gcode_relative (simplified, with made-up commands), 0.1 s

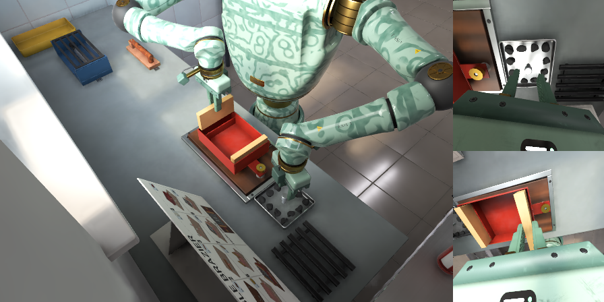R 358 -11 164, 1 0 -100, -22 -98 0, 16. L 430 299 75, 0 0 -100, 46 89 -1, 36. Base. Camera 865 490 828, -46 -42 -78, -63 78 -5

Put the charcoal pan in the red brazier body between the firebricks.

T1 G91 G1 X-0.4 Y0.0 Z-2.1 A0.0 B0.0 C0.0 S0.3
